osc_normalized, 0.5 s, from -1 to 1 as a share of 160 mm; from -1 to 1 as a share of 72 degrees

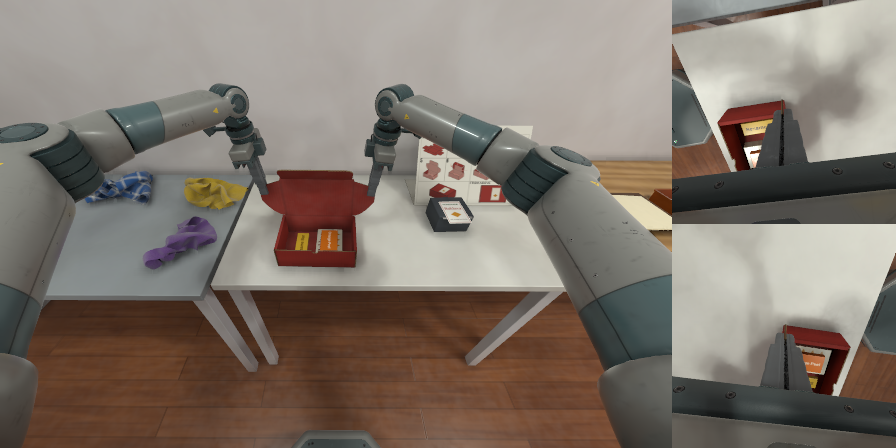R 756 -103 988, 4 11 -99, -100 3 -4, 2. L 761 225 988, 4 -11 -99, 100 -1 4, 2. Base. Head 0 43. Camera 140 1 1435, 72 0 -69, 1 -100 0

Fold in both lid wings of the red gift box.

[-0.098, 0.026, -0.003, 0.015, -0.005, -0.248, 1.00, -0.100, -0.023, -0.006, -0.014, 0.000, 0.243, 1.00, 0.000, 0.000, 0.000, 0.000, 0.000]
